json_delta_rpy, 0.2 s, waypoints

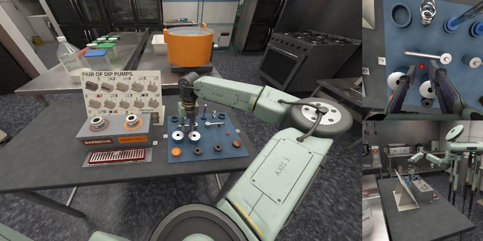R 677 132 856, 0 0 -100, 51 -86 0, 31. Base. Camera 235 25 1335, 69 22 -69, 30 -95 0

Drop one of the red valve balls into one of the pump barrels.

{"arm": {"position": {"x": -3.5, "y": 1.0, "z": -6.0}}}
